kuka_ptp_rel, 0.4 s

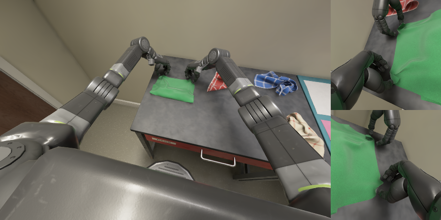R joints 64 2 -50 40 62 -58 -32, 639 -2 866, 0 0 -100, 58 81 0, 32, tips 15 23 124, 21 70 125, 4 70 125, -12 71 121, -28 72 110. L joints 58 17 -33 47 63 -68 -48, 639 175 867, 0 0 -100, -59 81 0, 32, tips 15 -23 124, 21 -70 125, 4 -70 126, -13 -70 122, -27 -72 110. Torso joints 333. Base. Head 14 58. Camera 69 17 1409, 50 13 -86, 24 -97 0

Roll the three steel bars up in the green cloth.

R: PTP_REL {A1 0.16, A2 -0.03, A3 0.10, A4 -0.25, A5 0.09, A6 -0.08, A7 -0.20}
R: GRIP(31.7)
L: PTP_REL {A1 0.11, A2 -0.04, A3 0.04, A4 -0.31, A5 0.06, A6 0.02, A7 -0.22}
L: GRIP(31.5)
